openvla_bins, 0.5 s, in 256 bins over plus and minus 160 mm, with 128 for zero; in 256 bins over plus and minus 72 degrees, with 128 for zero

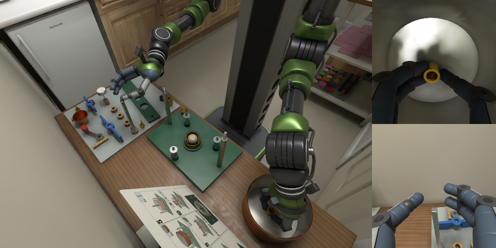R -198 -95 611, -71 66 -24, -69 -56 46, 31, tips 0 -24 145, 12 23 147, -12 23 147. L 240 244 563, 5 60 80, 23 77 -59, 13, tips 0 15 143, 12 -16 145, -12 -16 145. Base. Camera 1429, -4 -60 -80

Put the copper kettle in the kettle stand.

128 128 128 128 128 128 62 128 128 128 128 128 128 128 128 128 122 83 74 128 128 128 0 128 125 126 128 132 126 128 132 126 128 128 128
